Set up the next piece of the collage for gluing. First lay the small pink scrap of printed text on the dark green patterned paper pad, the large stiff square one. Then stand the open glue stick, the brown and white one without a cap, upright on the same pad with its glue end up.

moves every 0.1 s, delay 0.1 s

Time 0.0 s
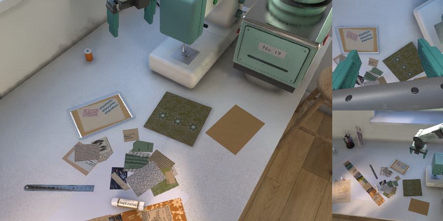C551 R479619415488599508580505560094e544506429

hold
R499501499
R496506496500498501500
R492515492499495502500e492508491
R487524487498493504500e487514485
R481532482498491507500e483519479
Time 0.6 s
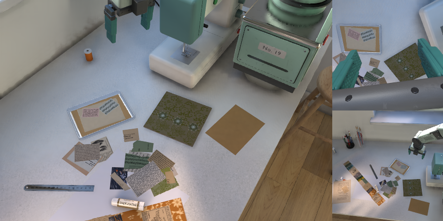C551 R475625412485599506576508565094e540510426

R477540479499488509500e481525473
R475545478501485511500e480532467
R473548479503483513500e482537462
R472547480505481516500e486541458
R473545482507480518500
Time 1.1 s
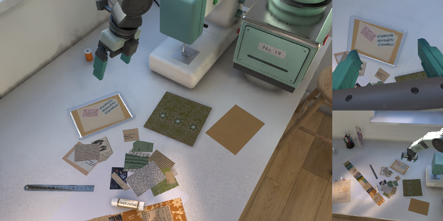C551 R461649401464593502552519584094e530528408

R474539484509480519500
R476533485511479520500e501547457
R479526485512479520500e505545461
R482518488512481519500e508541467
R486512488511483517500e510535472
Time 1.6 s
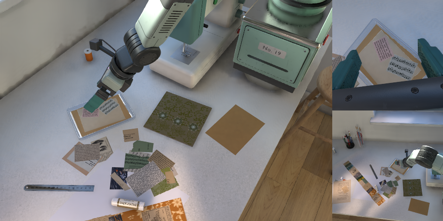C551 R449665393434575500511510599094e530551387

R490508489509486514500e509529478
R493504491506490510500e508521485
R496502495504495506500e505512491
R499500498502498503500e502505496
Re501501499
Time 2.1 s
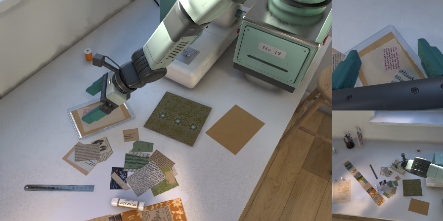C551 R446667390423564496495500600094e533561380

R500500500
hold
R500501500500500500460
R499502500500500500460
R498504500500500500460
R498505501500500500460
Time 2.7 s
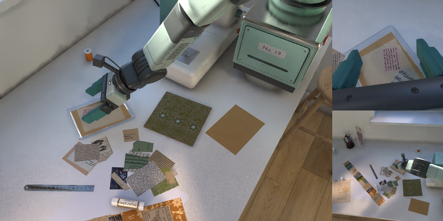C551 R445668390423564496495500600075e533562380

R498505501500500500466
R498504501
R499504500
R499505500
R499505500
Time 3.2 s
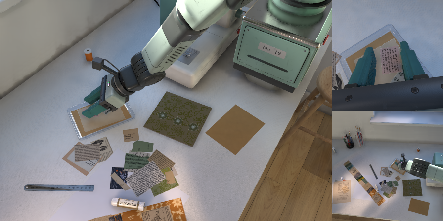C551 R445671390423564496495500600041e532564380

R499505501
R499504501
R499503500
R500502500
R500502500
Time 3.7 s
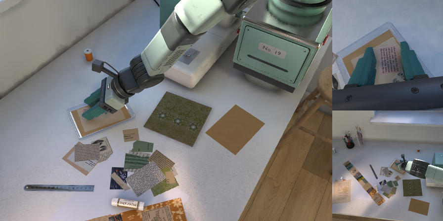C551 R444673390423564496495500600041e532566380

hold
R500500500
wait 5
R500500500500500500490
R500500500500500500490
R500500500500500500490
R500500500500500500490
R500500500500500500490
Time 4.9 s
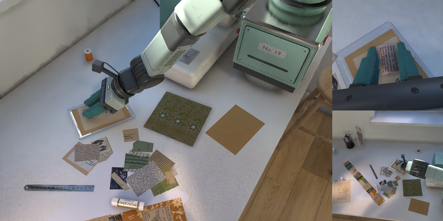C551 R444673390423564496495500600032e532566380

hold
hold
hold
R500500500500500500496
hold
hold
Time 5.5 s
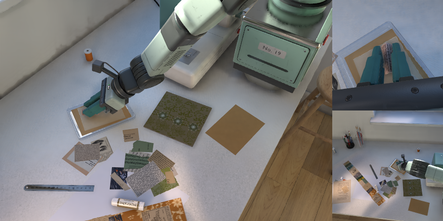C551 R444673390423564496495500600018e532566380

R501496500
R503491500
R504486500
R505484501
R504484500
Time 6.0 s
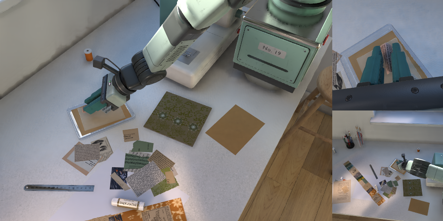C551 R446667390423564496495500600018e533561380

R504488500
R502494500
hold
hold
hold
R511497497500497498500
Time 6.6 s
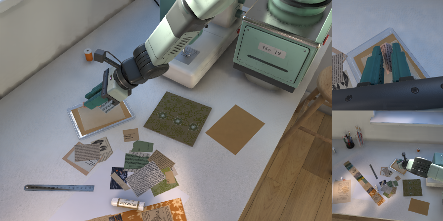C551 R447664390423564496495500600018e534558380

R523493495500493496500
R535491493501489495500
R544492491501487495500
R549494489501486494500e509473507
R550497490502486493500e508475508
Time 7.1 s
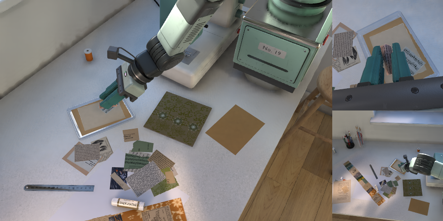C551 R464660386430570484478500597018e538545383

R550499490502486493500
R550501490502485494500
R550504490503485494500
R550507490503485494500e518497488
R550512491503485494500e519503484
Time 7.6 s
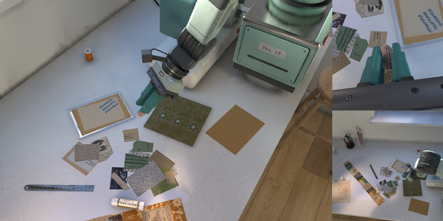C551 R491661380445578470452500588018e546538381

R546516492504487495500e513507487
R537518494503489496500e507511489
R524517496502492497500
R515516498
R508514498
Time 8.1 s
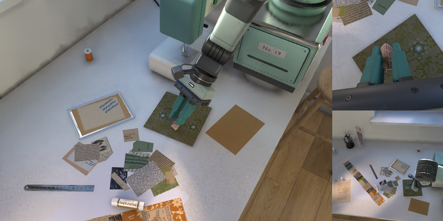C551 R510669377457583465436500577018e550544375

R504510499
R502507500500500500531
hold
hold
hold
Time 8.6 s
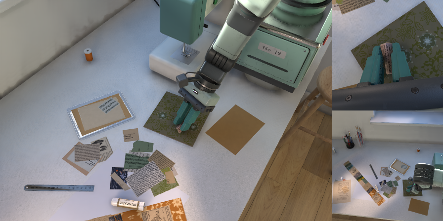C551 R512673377457583465436500577030e550547373

hold
hold
hold
hold
R498490497500497500538e505492501
R496480493499494500500e510483503
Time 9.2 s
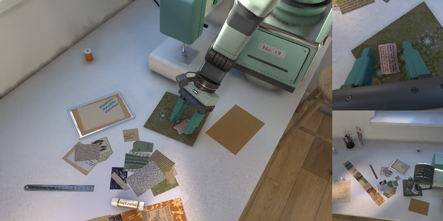C551 R511671376458583464434500576049e551546373

R494476487499489501500e505479508
R491476482498483502500e497478514
R487478478498481502500e492482516
R485482474498481501500
R485487473498481501500
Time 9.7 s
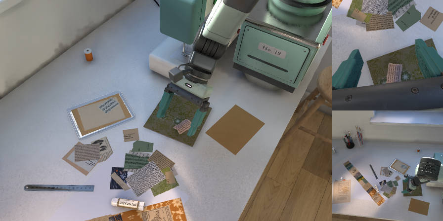C551 R506660366469581451415500553087e550536380

R485490472497481501500
R484492471497481501500
R484494472497481501500
R483496471497480501500
R484498471497481500500
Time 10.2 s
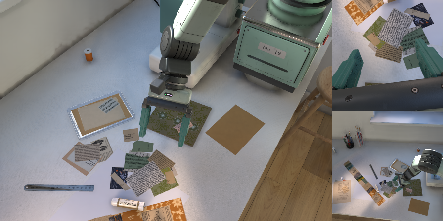C551 R497656350487578439402500520087e541537385

R484500471496481500500e485519500
R484501472496481500500e486524497
R484503472497481500500
R484504473497481500500
R485505473497481500500
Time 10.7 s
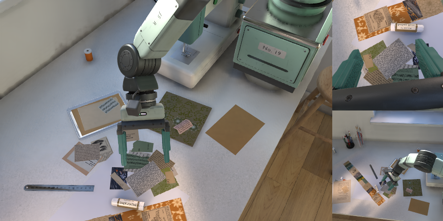C551 R488657335511574434401500484087e533551385

R485507474497481499500
R485510474497481499500
R486512476497482499500
R490512481497485499500
R492510488498490500500
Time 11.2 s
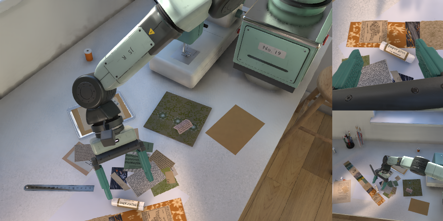C551 R481662323535571439413501452087e524578387

R495509492498495500500
R497509494
R498506497499500500500
hold
R500500499
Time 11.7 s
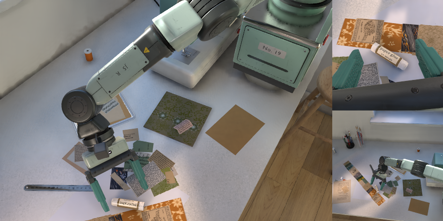C551 R479666320538570439415500448087e522588389

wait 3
R502502497
R504506495
R505510494
R505513495
R503512496
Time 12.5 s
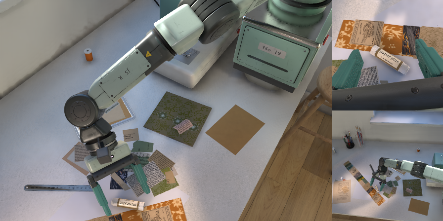C551 R481669318538570439415500448087e523592389

R501511498
R500507499
R500505500
hold
hold
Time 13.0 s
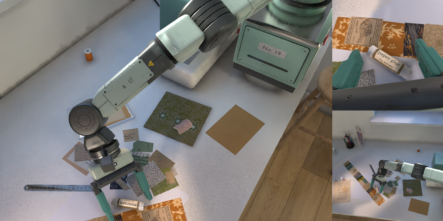C551 R481673317537570439415500448087e523597390

R500500500500500500460
R500500500500500500460
R500500500500500500460
R500500500500500500460
R500500500500500500460
R500500500500500500462
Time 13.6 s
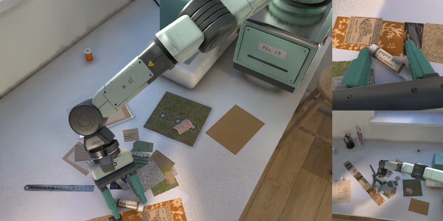C551 R481673317537570439415500448044e523597390

hold
hold
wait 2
R500500500500500500492
R500497501
R499492502
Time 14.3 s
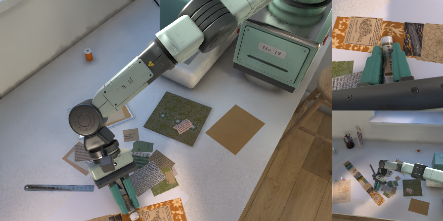C551 R481673317537570439415500448018e523596390

R498484503
R497479505
R497480505
R498486504
R499492502
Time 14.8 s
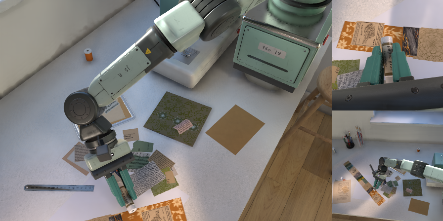C551 R480665320537570439415500448018e522585388

hold
hold
hold
R500497503502503498500
R501494506504506495500
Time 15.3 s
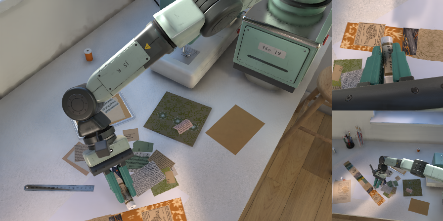C551 R480663320537570439414502449018e523584388

R502491509507510492500
R503490511509512490500
R503489513509513490500
R503491514509513490500
R504491514509514489500
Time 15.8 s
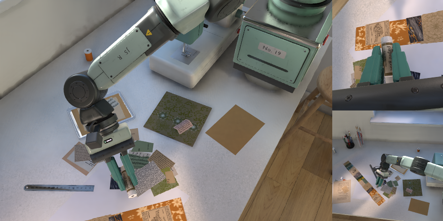C551 R481658327536572441407523471018e525572386

R504491515509513489500
R504492516509513490500
R504493516510513490500
R505494515510514489500
R505495515509513489500
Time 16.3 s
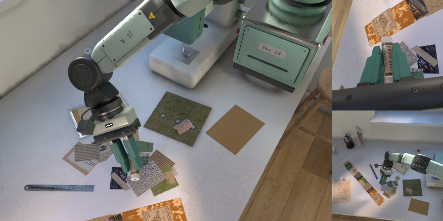C551 R484654335536575444410544501018e527563386

R504494516509513490500
R504495517509513490500
R505496517509514490500
R505497517509513489500
R504496516509513489500
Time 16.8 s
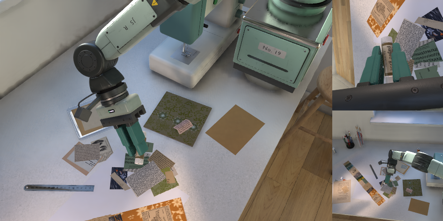C551 R486651344538576447425558530018e528557386

R505497517509513490500
R506498516509513490500
R505498517509514489500e503496499
R504498517509514489500
R505499517509513490500
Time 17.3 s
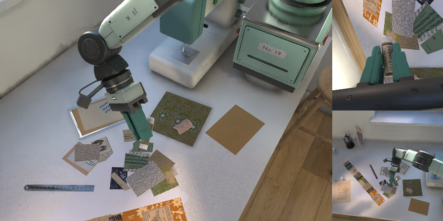C551 R489650353540577450449564558018e530554386

R505500517509513490500
R505500517509513489500
R504500517509513490500
R504501517509513490500
R505502517509513489500
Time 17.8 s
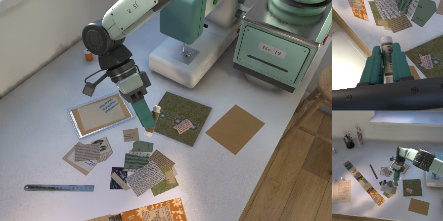C551 R492650362542577452478560577018e529552387

R505502516509513489500
R505503516509513490500
R505503516509513490500
R505504516509514490500
R505505516509514490500
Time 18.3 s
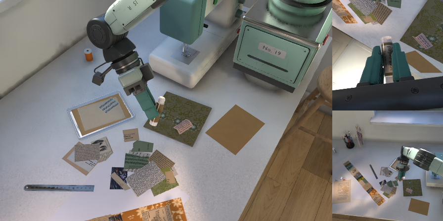C551 R495652371546576453511547588018e528553389

R505506516509513489500e497507500
R505507516509513489500e497509500
R504508514509513490500
R504509514509513490500
R504510513509513490500
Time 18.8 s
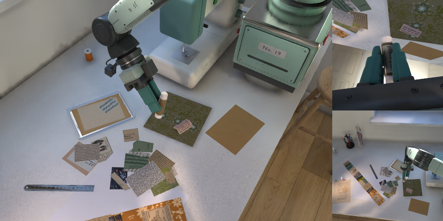C551 R497656379549574454540528587018e526557389

R504512513509514489500
R503513511509514489500
R503513509509513490500
R502511507507511492500
R502510505505508494500
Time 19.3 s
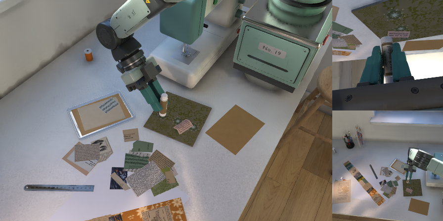C551 R499662384551572453564504577018e523563391

R501512504503504496500
R501514504501502499500
R501512503500501500500
R500508501
R500505500e501506498
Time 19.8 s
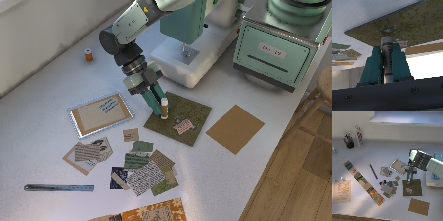C551 R500668386552571453567500574018e521567392

R500504501
hold
R500500500
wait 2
R500500500500500500537
hold
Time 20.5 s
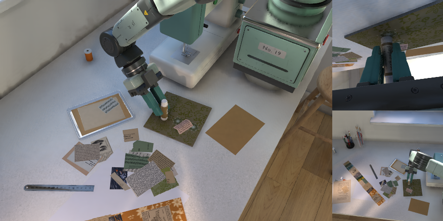C551 R500669386552571453567500574018e521568391

hold
hold
hold
hold
R499499500
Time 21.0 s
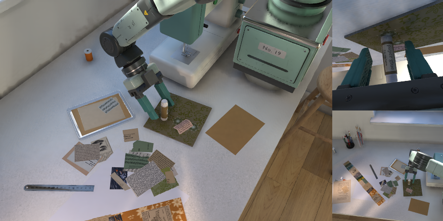C551 R500669386552571453567500574055e521568391

R497496502
R495490505
R492479507
R490469509
R491464508
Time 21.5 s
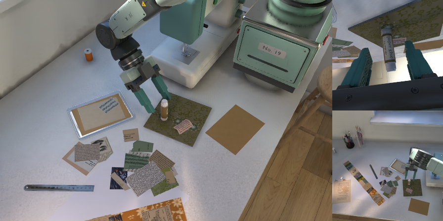C551 R496660389551571453568500574055e521563393

R494465506
R495472504e505484501
R497479503
R499489501
R500496500
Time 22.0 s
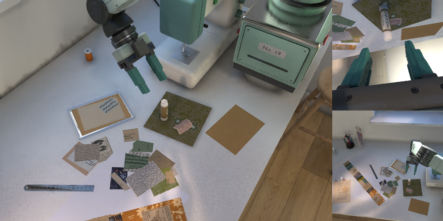C551 R494647391551571453567500574055e523554395

hold
hold
hold
hold
hold
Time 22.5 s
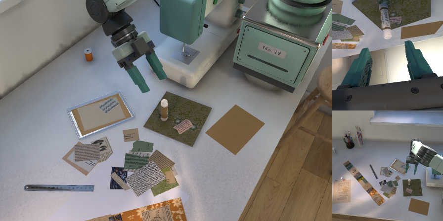C551 R494647391552571453567500574055e523554395

hold
hold
hold
hold
hold
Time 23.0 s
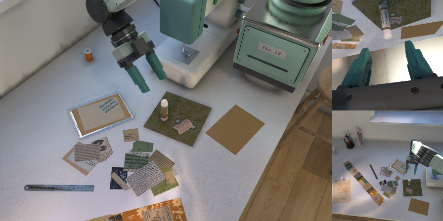C551 R494647391552571453567500574055e523554395

done
